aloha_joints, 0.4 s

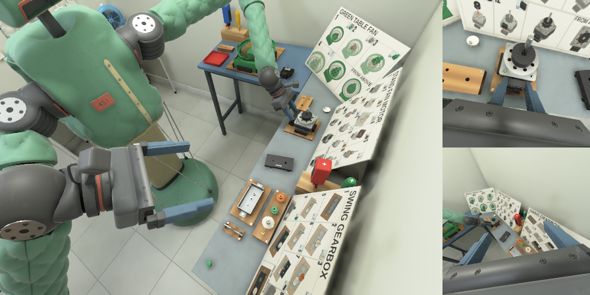R joints 59 34 -27 123 -100 78 6, 696 -61 523, 38 79 -48, 90 -43 0, 110. L joints 60 91 -90 130 -149 48 72, 585 516 63, 60 7 -80, 12 -99 0, 35. Torso joints 707. Camera 880 -113 824, -49 32 -81, 73 65 -18
[1.049, 1.583, -1.576, 2.263, -2.601, 0.834, 1.251, 0.32, 1.025, 0.590, -0.471, 2.145, -1.741, 1.368, 0.097, 1.00, 0.707]

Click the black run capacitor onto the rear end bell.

[1.036, 1.575, -1.583, 2.254, -2.625, 0.827, 1.269, 0.23, 1.025, 0.590, -0.471, 2.145, -1.741, 1.368, 0.097, 1.00, 0.707]
